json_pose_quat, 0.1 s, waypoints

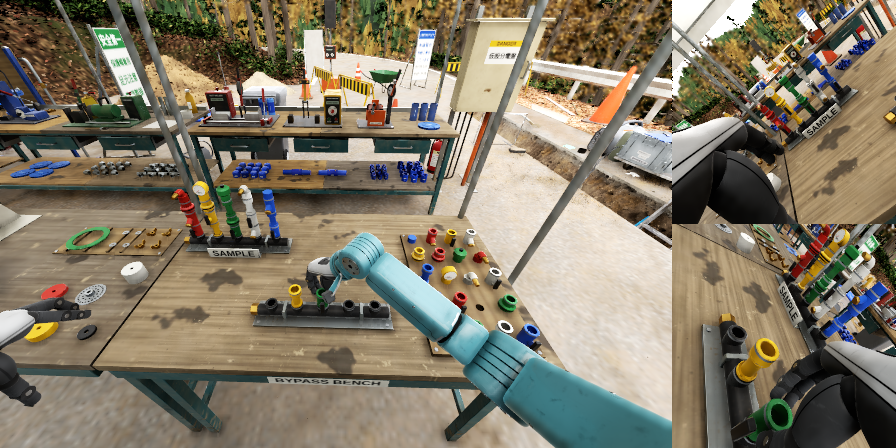R 530 -31 88, -4 2 -100, 83 56 -2, 32, tips 15 22 125, 24 68 126, 7 70 125. L 373 389 229, 26 -2 -97, -96 10 -26, 96, tips 15 12 123, 21 -106 124, 4 -106 125. Base. Head -8 38. Camera 134 -12 620, 78 -11 -61, -14 -99 0
{"right": {"position": [0.530, -0.031, 0.088], "rotation": [0.021, -0.468, -0.884, 0.000], "gripper": 0.032, "thumb": [0.015, 0.022, 0.125], "index": [0.024, 0.068, 0.126], "middle": [0.007, 0.070, 0.125]}, "left": {"position": [0.373, 0.389, 0.229], "rotation": [0.089, -0.664, 0.736, -0.096], "gripper": 0.096, "thumb": [0.015, 0.012, 0.123], "index": [0.021, -0.106, 0.124], "middle": [0.004, -0.106, 0.125]}, "base": [0.000, 0.000, 0.000], "head": [-0.139, 0.661]}

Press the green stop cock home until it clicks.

{"right": {"position": [0.524, -0.035, 0.108], "gripper": 0.038, "thumb": [0.015, 0.020, 0.125], "index": [0.024, 0.074, 0.126], "middle": [0.007, 0.073, 0.125]}, "left": {"position": [0.372, 0.389, 0.230]}, "base": [0.000, 0.001, 0.000], "head": [-0.126, 0.660]}
